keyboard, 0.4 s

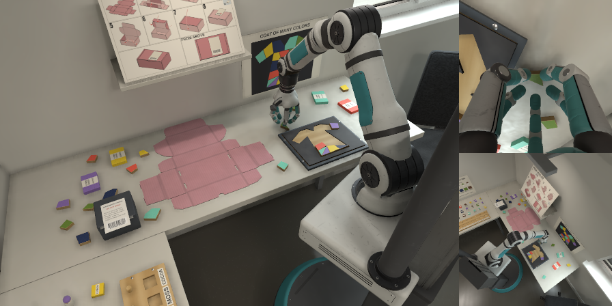R 183 846 1098, -2 100 1, 3 -1 100, 34, tips 0 -25 147, 23 -8 146, 15 20 146, -15 20 146, -23 -7 147. Base. Camera 1688, -4 68 73, 100 6 0

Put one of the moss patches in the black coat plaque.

> d1 f1 s1 k1 q4 l1
